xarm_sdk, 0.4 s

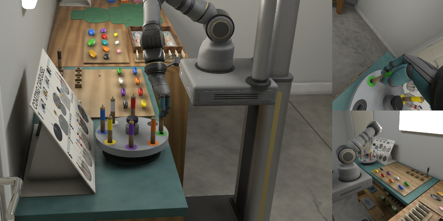R 316 409 134, 0 0 -100, -9 100 0, 7, tips 13 28 105, 20 45 105, 5 48 105. Base. Camera 529 1759 785, -15 -89 -43, -99 14 5
arm.set_servo_cartesian([315.5, 408.6, 133.8, -179.9, -0.1, -174.6])
arm.set_gripper_position(69)
arm.move_thumb(13.0, 27.6, 104.8)
arm.move_index(20.0, 45.1, 105.3)
arm.move_middle(5.2, 48.4, 105.4)
base.move(0.0, 0.0, 0.0)

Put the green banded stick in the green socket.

arm.set_servo_cartesian([314.5, 408.4, 130.2, -179.9, 0.5, -174.5])
arm.set_gripper_position(0)
arm.move_thumb(13.1, 33.8, 103.3)
arm.move_index(19.3, 42.5, 104.5)
arm.move_middle(5.7, 45.1, 104.3)
base.move(0.1, 0.0, 0.0)
